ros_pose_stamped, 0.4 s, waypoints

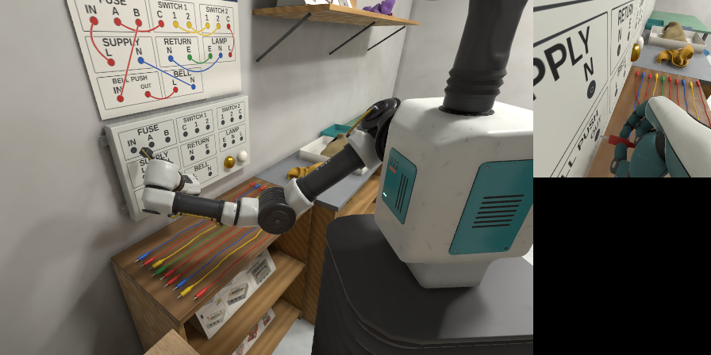R 576 -379 937, 38 -34 -86, -67 -74 0, 1, tips 18 34 106, 18 56 108, 6 45 63, -10 43 56, -22 42 51. Base. Camera 320 383 1404, -4 -88 -47, -100 4 0
pose: {position: {x: 0.5765, y: -0.3791, z: 0.9369}, orientation: {x: 0.899, y: -0.349, z: 0.249, w: 0.095}}
gripper: {position: 0.0010}
thumb: {thumb_x: 0.0177, thumb_y: 0.0345, thumb_z: 0.1064}
index: {index_x: 0.0185, index_y: 0.0561, index_z: 0.1083}
middle: {middle_x: 0.0065, middle_y: 0.0449, middle_z: 0.0630}
ring: {ring_x: -0.0101, ring_y: 0.0431, ring_z: 0.0561}
little: {little_x: -0.0220, little_y: 0.0421, little_z: 0.0511}
base: {forward: 0.0000, left: 0.0000, turn_left: 0.000}

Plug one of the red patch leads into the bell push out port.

pose: {position: {x: 0.5826, y: -0.3839, z: 0.9364}, orientation: {x: 0.897, y: -0.351, z: 0.249, w: 0.096}}
gripper: {position: 0.0000}
thumb: {thumb_x: 0.0183, thumb_y: 0.0402, thumb_z: 0.1034}
index: {index_x: 0.0192, index_y: 0.0509, index_z: 0.1053}
middle: {middle_x: 0.0065, middle_y: 0.0451, middle_z: 0.0634}
ring: {ring_x: -0.0100, ring_y: 0.0431, ring_z: 0.0561}
little: {little_x: -0.0216, little_y: 0.0421, little_z: 0.0510}
base: {forward: -0.0001, left: 0.0000, turn_left: 0.000}
